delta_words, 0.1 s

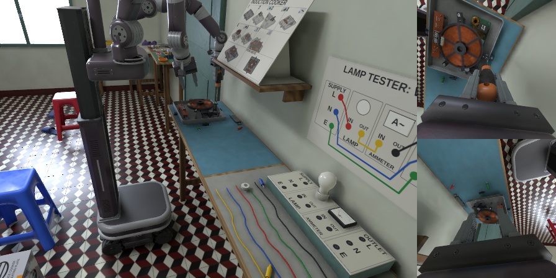R -71 334 1105, 19 90 40, -96 25 -12, 48. L 76 391 1445, 0 100 0, 88 0 48, 33. Base. Camera 603, 2 49 87, 100 -5 0

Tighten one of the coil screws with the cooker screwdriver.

R right 0 tipaway 0 L left 2 down 2 near 1 cw 30 close 10 B500500500
